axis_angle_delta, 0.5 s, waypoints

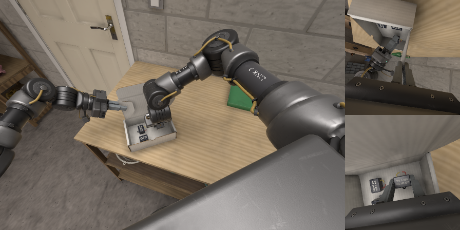R 539 -136 40, 42 -4 -91, -9 -100 0, 39. L 598 -15 155, -13 -86 -49, 99 -15 1, 5. Base. Head -24 53. Camera 117 -30 666, 55 -25 -80, -41 -91 0

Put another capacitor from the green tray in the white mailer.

right position: 0.2 0.0 -1.9; rotation: 0.57 -0.73 0.38 0.4; gripper: 5.4
left position: 0.0 0.0 -0.5; rotation: 0.87 0.50 0.04 0.7; gripper: 0.0
base: 0.0 0.0 0.0
